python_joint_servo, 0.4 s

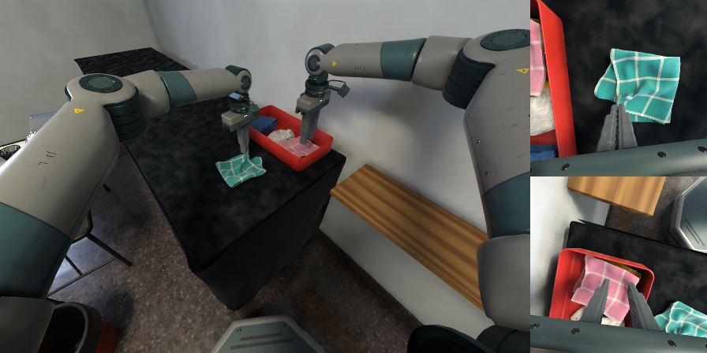R joints 107 29 -113 76 -72 80 1, 719 -224 107, 0 0 -100, -66 75 0, 35. L joints 97 5 -106 56 106 -82 -91, 740 11 55, -3 -1 -100, -65 76 1, 2. Torso joints 547. Base. Head -6 46. Camera 137 -9 524, 69 -7 -72, -10 -100 0
right.servo_j([1.874, 0.510, -1.974, 1.320, -1.251, 1.400, 0.014])
right.gripper.move(0.035)
left.servo_j([1.694, 0.088, -1.842, 0.970, 1.850, -1.434, -1.588])
left.gripper.move(0.002)
torso.move(0.547)
base.move(0.000, 0.000, 0.000)
head.move(-0.099, 0.799)

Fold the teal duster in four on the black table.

right.servo_j([1.870, 0.459, -1.957, 1.291, -1.241, 1.411, -0.004])
left.servo_j([1.743, 0.194, -1.837, 1.117, 1.924, -1.394, -1.388])
left.gripper.move(0.000)
torso.move(0.546)
